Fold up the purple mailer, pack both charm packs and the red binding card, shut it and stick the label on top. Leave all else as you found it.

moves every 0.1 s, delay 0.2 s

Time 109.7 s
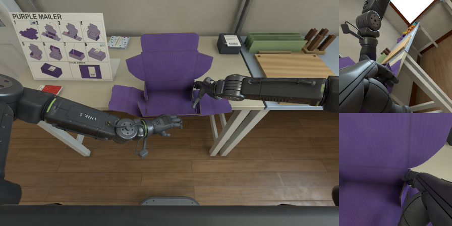C555 R520623355435575495512518598081t513469589i519610590m501612590r490611588l474605570e602557294 L500633321541589520420545461050t513490605i517429606m503427605r490425602l477423591e401563301 E500555

Ri488501497m511494503 L499497517
L500499516
R498504499500499500500i487501497m512494503 L500500512
R497506499503499500500m512493503 L500500507l498499500
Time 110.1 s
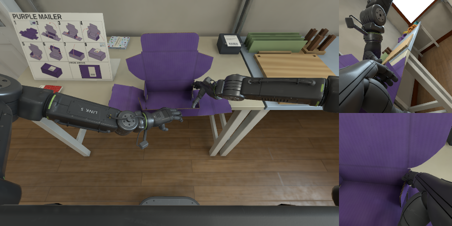C555 R520623355435576495512518598081t513469589i519610590m501612590r490611588l474605570e602557294 L500632328541589520420546461057t513496604i518426606m503426605r490425602l478425591e402563301 E500555

R497508499506499500500
R498509499508499500500i486500497m513493503
R499508498507500500500m513493504
R499506498504500500500m514493504
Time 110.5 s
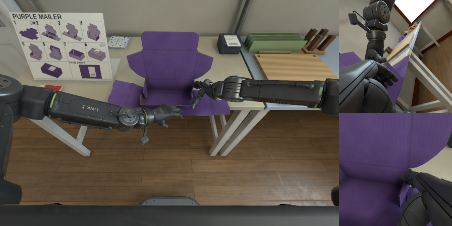C555 R520624355435576499512512599081t513469589i519611590m501611590r490611588l474605570e603561292 L500632330541589520420546461057t513496604i518426606m503426605r490425602l478425592e402564302 E500555

L497500492
Ri485499498 L491500478l498498499
Rm515492504 L474503468499500501500e475498482
Rt498501500i484499498 L453508465l500499500e458501465
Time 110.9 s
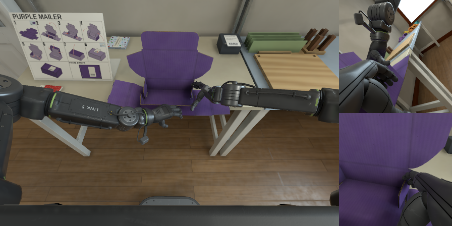C555 R520625355436577503512506599081t514468589i519611589m501611590r490611588l474605570e603564291 L500632329541589520420546461057t513496604i518426606m503425605r490425602l477424591e400563301 E500555

L438512472499500502500l501500500
L434514482499501502500
Rt497501500m516492503 L436514491498501502500
Ri483498499m516492504 L438515499498502503500
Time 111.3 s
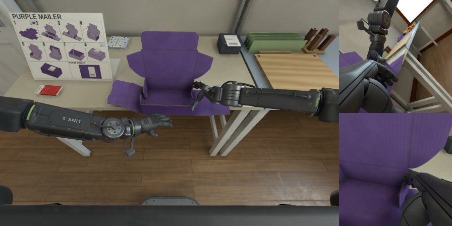C555 R520625355436577503512506599081t514468588i519611589m501611590r490611588l474605570e603564291 L484634319540590520420544461058t513496604i517426606m503425605r490425602l476423591e385565286 E500555

Rt498501501m517491504 L438515505e473527433
Rt499501501 L438514510499501504500e482519446
Ri482497498 L437511514499502502500
Rt498501501m518491503 L429512520499503503500
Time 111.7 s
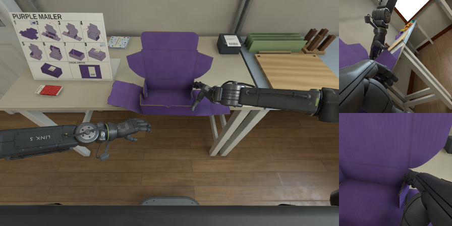C555 R520625355436577503512506599081t513469588i519611590m501611591r490611588l474605570e604564292 L461640319537591517417541462058t513496604i517426606m503425605r490426602l477424591e375573264 E500555

L422513525499503502500
L426510530500503502500
Ri481497498m519491503 L441506534
L465501540
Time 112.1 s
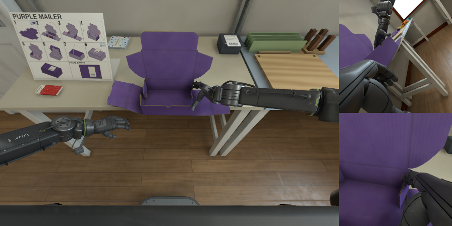C555 R520625356436577503512506599081t513469589i519610589m501611590r490611588l474605570e603564292 L438644325535592515415538464058t513496604i517426606m503425605r490426602l477424591e373574257 E500555

Rm519490503 L485498542
Ri480497499m520490504 L498497532
hold
hold
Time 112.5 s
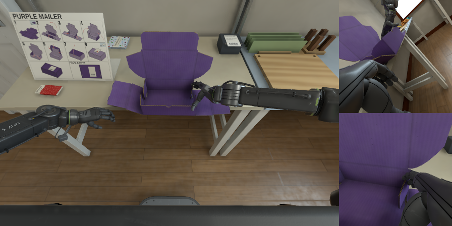C555 R520625355436577503512506599081t513469589i519610589m501611591r490611588l474605570e604564291 L426644340535592514414538465058t513496604i517426606m503425605r490426602l477424591e377578264 E500555

Ri480496498m521490503
Ri479496498
hold
Ri479496498
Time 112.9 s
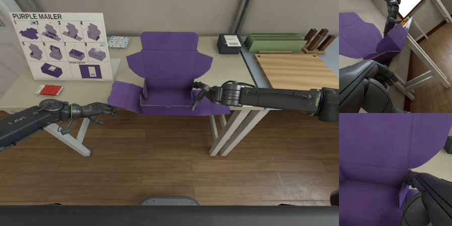C555 R520625355436577503512506599081t513469589i519610590m501611591r490611588l474605570e604564291 L426644341535593515414538465058t513496604i517426606m503425605r490426602l477424591e377578265 E500555

L500500500
Ri478496497
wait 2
R499502501m521490502 L501483503500503500500
R499502503t498500501 L503466505500505499500
R499501504498500501500e495494506 L508452508500506499500
R500500504 L514450508500505499500
R500501503498500501500t498501500 L521452509499505500500
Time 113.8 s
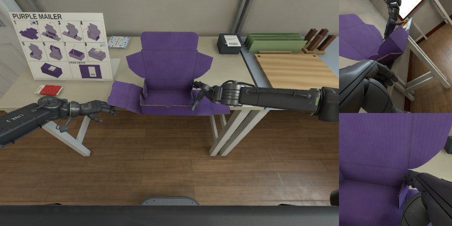C555 R520625356436577503512506599081t512469589i519608591m502609591r490611588l474605570e603563292 L427636343536592513413538469058t513496604i517426606m503425605r490426602l477424591e376575266 E500555

R500501502t498501500m520493502 L525457508499505501500
Ri478499496m520493502 L520471505
R500502500t500501500 L511485502500502501500
Rt501500500m520494502
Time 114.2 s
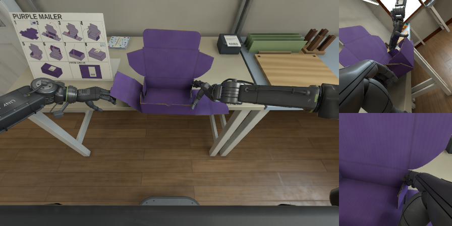C555 R520625357436577502512507599081t511469589i519608591m502609591r490611588l474605570e603562293 L434622345536593511411537473058t513496604i517426606m503425605r490425602l477424591e376571269 E500555

Rm520494501
Ri478499495
Rm520495501
R500501500500499501500
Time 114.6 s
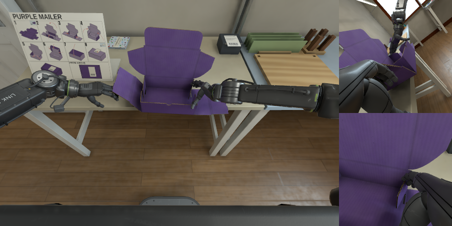C555 R520625357436577502512507599081t512469589i519609591m502609591r490611588l474605570e603562293 L435620345535593510411537474058t513496604i517426606m503426605r490426602l477424591e376570269 E500555

R500501501501499501500i478500495m521495501
R500500503m521495501
R500500503501500500500
Rt499500500m521495500
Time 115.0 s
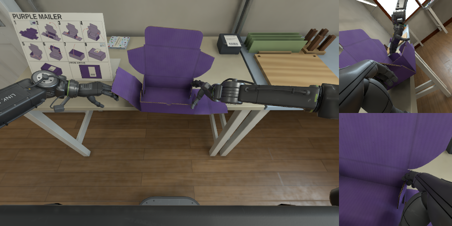C555 R520625357436576503512506599081t513469589i519610590m502610592r490611588l474605570e603562293 L435620345535593510411537474058t513496604i517426606m503425605r490426602l477424591e376570269 E500555

R500500501m521495500
R500500500501500501500i479499495
hold
Rm521496500
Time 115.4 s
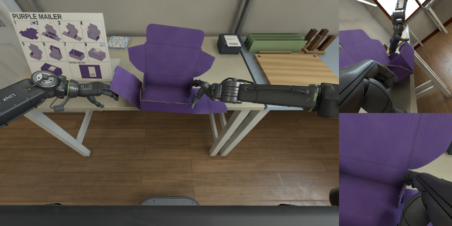C555 R520625358436577503512506599081t513469589i518610590m502610592r490611588l474605570e602562293 L435620345535593510411537474058t513496604i517426606m503425605r490426602l477424591e376570269 E500555

R500500500t499500499
Rm521496499 L498502499
R500501500500500501500 L487516497500497499500
R500501500499500501500t499500500i479500495 L476532494501494498500
R500501500498500500500t500500501 L473544491500493498500
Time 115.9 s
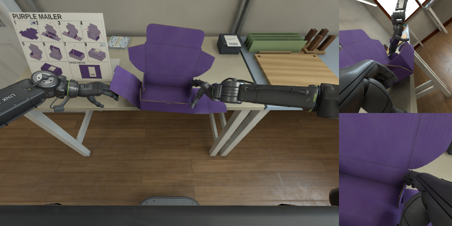C555 R520625358436577503512506599081t513469588i518610589m502610591r490611588l474605570e602562293 L435620345535593510411537474058t513496604i517426606m503425605r490426602l477424591e376571269 E500555

R500502499498500500500m521496500 L477548489500494500500
R501503499498500500500t498500500i479498496 L481545487500496501500
R501503499498500501500t498500500 L481537485500497502500
Ri478497497 L475514486
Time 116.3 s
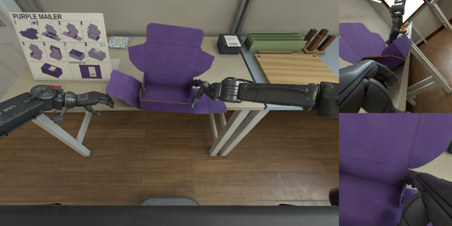C555 R520625358436577502512508599081t514468589i519611589m503611590r490611588l474605570e602561294 L426635343536592513414539467058t513496604i517426606m503425605r490426602l477424591e376576265 E500555

L470490488500500501500
Ri478497498 L472470491
Rm520494502 L479460494500501500500
L487454496
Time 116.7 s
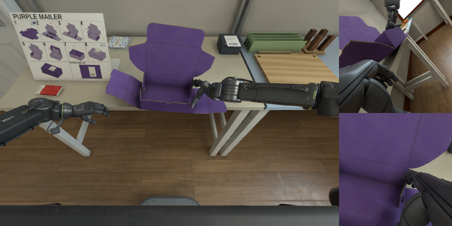C555 R520625358436577501512508599081t513468589i519611588m503611590r490611588l474605570e602561294 L417639338535593514414538466058t513496604i517426606m503425605r490426602l477424591e374573261 E500555

Ri478496498 L494450498
L511448502501500498500
Rt499501501 L529448507502499495500
L549456512503498493500
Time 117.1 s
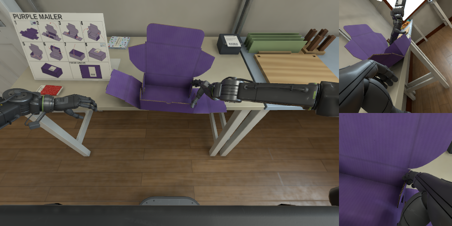C555 R520625359436577502512508599081t512468589i519611590m503611591r490611588l474605570e602561294 L413623337535593514414538466058t513496604i517426606m503425605r490426602l477424591e371565257 E500555

Ri479496497 L561465516503496491500
L569474518504496491500
Rt499500500 L572479519504496490500
Rm520495500 L573484519505497490500
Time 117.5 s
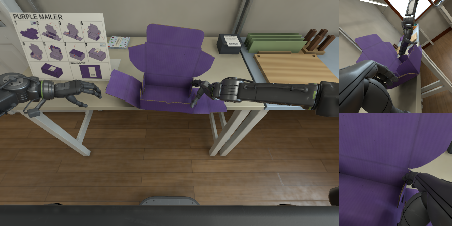C555 R520625359436577502512508599081t513469589i519610590m503611591r490611588l474605570e602561294 L429609342541589518418545465058t513496604i517426606m503425605r490426602l477424591e372566260 E500555

L573486519505496490500
R500504499 L573489520505496491500e521514538
L573490521505496491500
L574492522505496491500
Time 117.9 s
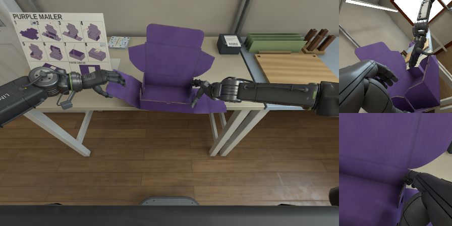C555 R520625359436577502512508599081t513469589i519610589m503610591r490611588l474605570e602561294 L454603349550583524425556464058t513496604i517426606m503425605r490426602l477424591e377571271 E500555

L573494523504496491500
Ri478496498 L573496525504496492500
L570498526504497493500
L559500526504497494500
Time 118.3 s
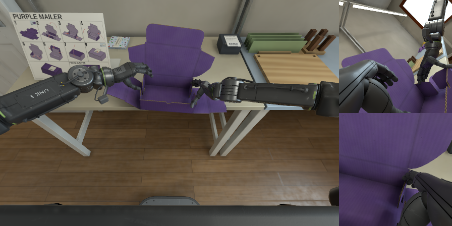C555 R520625359436577502512508599081t513469589i519610589m503611591r490611588l474605570e602561294 L479600357557576530433565464058t513496604i517426606m503425605r490426602l477424591e388574286 E500555

Ri478496498 L544502523
L525502515
L511501507501499499500
Rt498500499
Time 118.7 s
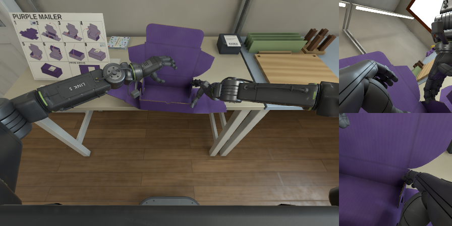C555 R519625358436577502512508599081t513469589i519610589m503611591r490611588l474605570e601561294 L498599365561571534438570465058t513496604i517426606m503425605r490426602l477424591e401577297 E500555

hold
Ri478496499
hold
hold
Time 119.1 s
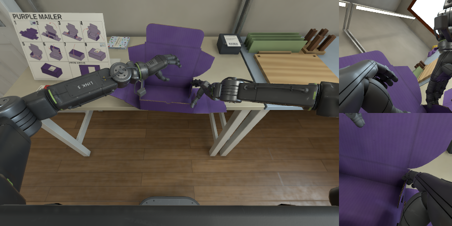C555 R520625358436577502512508599081t513469588i519611590m503611591r490611588l474605570e602561294 L500599366562571535439571465058t513496604i517426606m503425605r490426602l477424591e401578297 E500555

R497504500499500501500 L496501504
R494504500t499501501i478495498 L492501508
R491505501500500501500 L492501510
R490505501m520496500 L495500510
Rt498501501i478496497 L498500511
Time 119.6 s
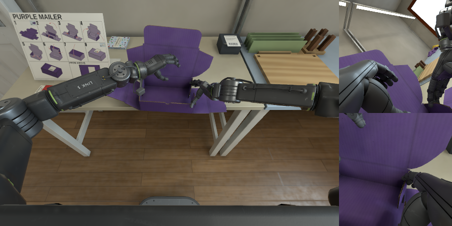C555 R518625359436577503512507599081t513469588i520610591m503610591r490611588l474605570e601563294 L498600368562571535439571465058t513496604i517426606m503425605r490426602l477424591e402579297 E500555

L499500513
L500499516
Rt497501501i477497497 L500499519l499498500
Ri477497497 L500500522
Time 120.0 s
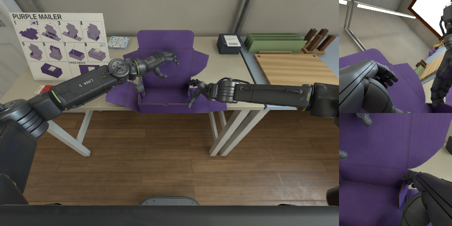C555 R517625359436577503512506599081t513469589i520609590m503610590r490611588l474605570e600563295 L497600373562571535438571465058t513496604i517426606m503425605r490426602l477424591e404581298 E500555

Ri477497497m520496502 L500500521l499499500
L500500515l499500500
L500499506l499502501
R498504498 L499500493l499501500
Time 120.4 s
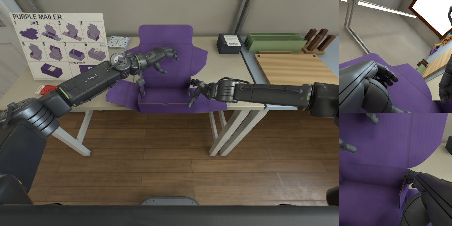C555 R517625359436577503513506599081t513469589i521611589m504612589r490611588l474605570e600563295 L498600380562571534438571465058t513496604i517426606m503425605r490426602l478424591e410583300 E500555

R498504498499499501500i477494499 L499500481
Rm519493504 L499500471l498500500
L499500468l498499500
Rm519493503 L499500476l498499500
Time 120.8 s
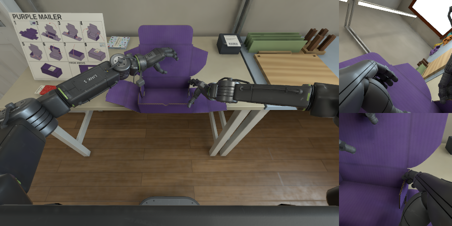C555 R517625359436577504513506599081t513469589i521610590m504612590r490611588l474605570e600563295 L497600375561571535439571465058t513496604i517426606m503425605r490426602l478427592e406581298 E500555

Ll499497499
Ll500498499
hold
Rm518492502
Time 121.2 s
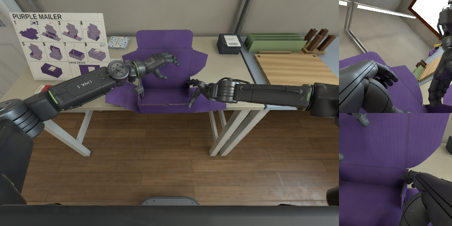C555 R517625359436576503512506599081t512469589i521609590m504612591r490611588l474605570e600563295 L497600369561571535439571465058t513496604i517426606m503425605r490426602l476425592e402580297 E500555

hold
L498499506500498500500
Rt498500500m517491502 L496499515500497500500
Ri477497497 L496500523500497500500
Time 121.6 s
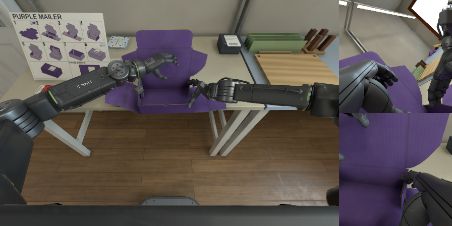C555 R517625359436576503512506599081t513469589i521609590m504612591r490611588l474605570e600563295 L497600369561571535439571465058t513496604i517426606m503425605r490426602l477427592e402580297 E500555

L497502526
L498504527l499498500
Rt498501501m516490503 L499505526
L499506523l498497499
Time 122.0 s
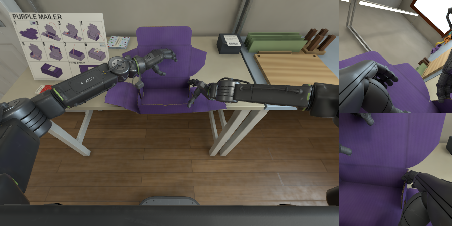C555 R517625359436576503512506599081t513468589i521610589m504613590r490611588l474605570e600563295 L496600378561571536440571463058t513496604i517426606m503425605r490426602l478426592e407582299 E500555

L499506519l497496499
Ri477495499m515488505 L499505512e514508504
L500502506e509505502
Rm515487505 Ll497499500e504503501
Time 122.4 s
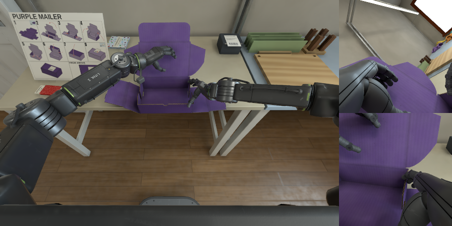C555 R516625359436576503512506599081t514469589i521611589m504613589r490611588l474605570e600563295 L496602385561571536440571463058t513496604i517426606m503425605r490426602l478423591e413584301 E500555

hold
Ri477495499 Ll497500500
Rt496501500i477494500m514486506 Ll497500500
L500497490l496500500
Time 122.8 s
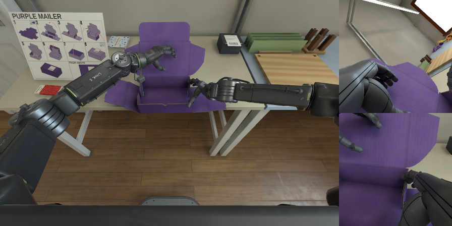C555 R517625359436576503512506599081t514469589i521611589m504613589r490611588l474605570e600563295 L496602385561571537440571463058t513496604i517426606m503425605r490426602l478423591e414585301 E500555

Rm514485506 L500493479l497501500
L501491466l497502501
L501492460l498501501
Rm513487505 L501496467
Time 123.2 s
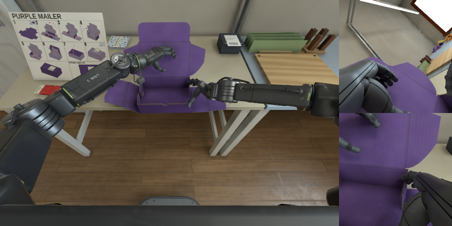C555 R516624359436576504512506599081t513469589i520609591m504611591r490611588l474605570e600563295 L496601380560571537440571463058t513496604i517426606m503425605r490426602l476423591e408583299 E500555

R499504498i477497497
Ll501500500
Ll502500500
Ri477498496
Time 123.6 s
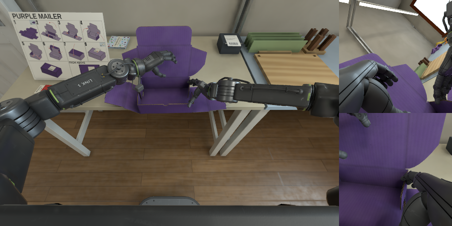C555 R516624359436576504512506599081t513469588i520608592m504610591r490611588l474605570e600563295 L496600372560571537440571463058t513496604i517426606m503425605r490426602l475424592e402579297 E500555

Rt498502503i484496500m509489505r500498502l500499501 L499499498
Rt500502502i493498501m502497502r500496503l501498503 L490499491500500501500
Rt500505504i496496502m500497501 L477498482499500502500
Rt500509507i497494504m500496502 L459500473498501504500
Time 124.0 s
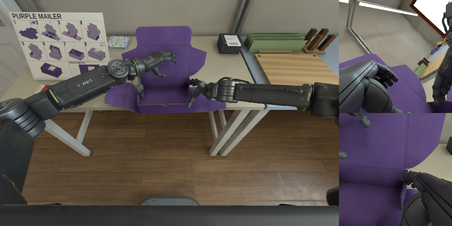C555 R516624359435576503512506599081t513469590i520608592m504610591r490610589l474604571e600563295 L495600371560571537440571463058t513496604i517426606m503425605r490426602l477424591e401579296 E500555

Rt499510507i497493504 L444501468497503506500
R499503498499500500500m500496502 L434505467496504507500
Rr500495504l501496505 L430507467496504508500
Rt498502501i497499500m501498501 L429510469495504508500
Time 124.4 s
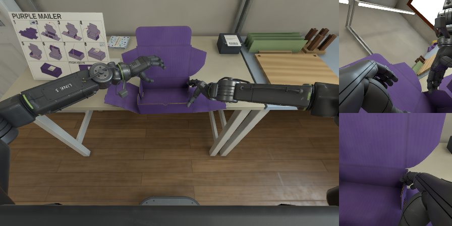C555 R516625359435576502511507599081t515473593i521604594m503609592r490607591l475603572e600563295 L479600361556575534435566462058t513496604i517426606m503425605r490426602l477424591e388575286 E500555

L429512470495504509500
L429515471495504509500
L429516472495504509500
L429519473495504509500
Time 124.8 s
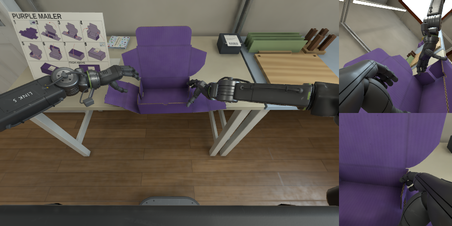C555 R516625359435576502511507599081t515473593i521604594m502609592r490603594l476599577e600563295 L454604351550582528427557462058t513496604i517426606m503425605r490426602l477424591e376571270 E500555

L429521474495504509500
L431525474495504509500
L432529475495504509500
L439538478495504508500
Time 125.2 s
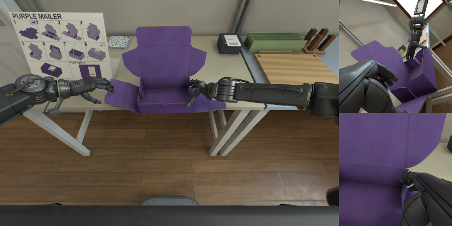C555 R516625359435576502512507599081t515473593i521604594m502609592r490602595l476599577e600563295 L430612342542588521420547462058t513496604i517426606m503425605r490426602l477424591e371566258 E500555

L448548482496503507500
L471558490497502505500
L496562500
L522550511
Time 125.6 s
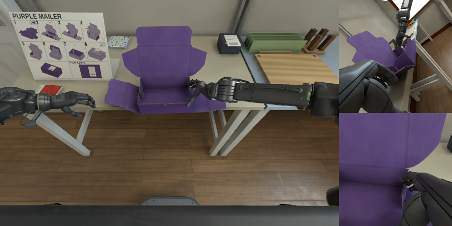C555 R517625359435576502512507599081t515473593i521604594m502609592r490602595l476599577e600563295 L411627336536592516416539463058t513496604i517426606m503425605r490426602l477424591e371567255 E500555

L538529520
L538495521500501501500
L530466518501503500500
L526446514501504500500
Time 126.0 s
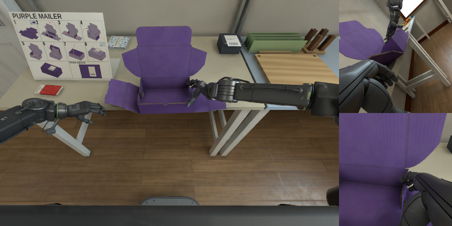C555 R516625359435576502512507599081t515473592i521604594m502608592r490602595l476599577e600563295 L421639341535593514415538463058t513496604i517426606m503425605r490426602l477424591e375575263 E500555

L530441512500506501500
L541445513499508503500
L552451515498510506500
R500503499 L560462515498512508500
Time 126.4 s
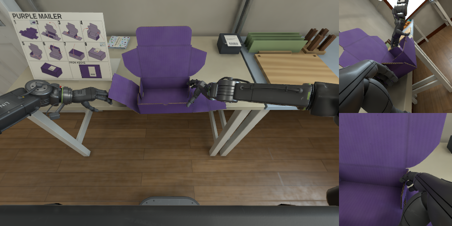C555 R517625359435576502512507599081t515473592i521604594m502609592r490602595l476599577e600563295 L431621346535593512412537469058t513496604i517426606m503426605r490426602l477424591e375570267 E500555

L562472515498512509500
L547484511498509507500
L526492506499505504500
hold
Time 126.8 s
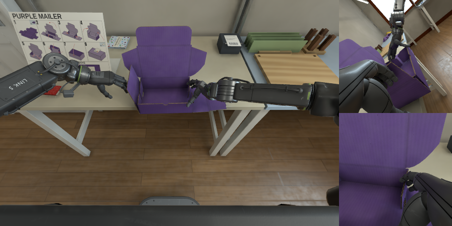C555 R516625359435576502512507599081t515473592i521604594m502609592r490602595l476599577e600563295 L450610351526596505406527480057t513496604i517426606m503426605r490426602l477424591e382569281 E500555

hold
hold
hold
L511500499500503502500m500498500
